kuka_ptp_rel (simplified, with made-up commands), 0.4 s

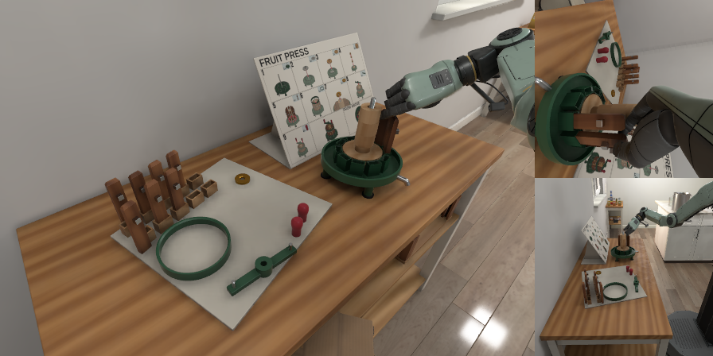R joints 61 41 54 59 -100 -144, 562 -451 174, 70 -8 -71, 20 98 9, 2, tips 19 41 149, 21 71 150, 8 54 75, -13 51 68. Torso joints 696. Base. Camera 231 245 518, 60 -51 -61, -66 -75 -1

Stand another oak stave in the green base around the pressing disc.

PTP_REL {A1 0.01, A2 -0.01, A3 0.80, A4 0.12, A5 -0.40, A6 0.68}
GRIP(5.9)
SET_thumb({thumb_x 0.9, thumb_y 0.0, thumb_z -0.1})
SET_middle({middle_x 0.0, middle_y -1.0, middle_z 9.2})
SET_ring({ring_x 0.0, ring_y -0.2, ring_z 5.6})
